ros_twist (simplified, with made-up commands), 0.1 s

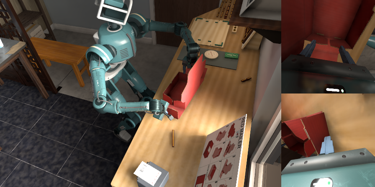R 524 -228 38, 1 52 -86, 0 -86 -52, 0. L 529 111 87, 0 0 -100, -100 0 0, 78. Base. Camera 955 -977 1145, -43 53 -73, 83 54 -10

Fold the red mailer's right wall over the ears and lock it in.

right_twist: {linear: {x: 0.000, y: 0.007, z: 0.038}, angular: {x: 0.08, y: 0.03, z: 0.00}}
right_gripper: {position: 0.000}
left_twist: {linear: {x: 0.000, y: 0.000, z: 0.000}, angular: {x: 0.00, y: 0.00, z: 0.00}}
left_gripper: {position: 0.078}
cmd_vel: {linear: {x: 0.000, y: 0.000}, angular: {z: 0.00}}
